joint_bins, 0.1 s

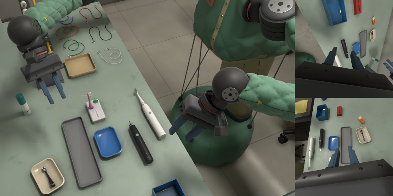R joints 81 15 -66 79 -80 76 -34, 862 173 202, -8 63 -77, 100 9 -3, 26. L joints 67 92 -57 135 83 -69 -76, 587 440 175, 49 -15 -86, 72 -48 49, 44. Torso joints 535. Camera 884 807 869, -30 -58 -76, -89 46 0

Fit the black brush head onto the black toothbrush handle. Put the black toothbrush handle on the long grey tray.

131 119 123 114 125 132 121 61 127 120 127 123 131 122 141 102 128
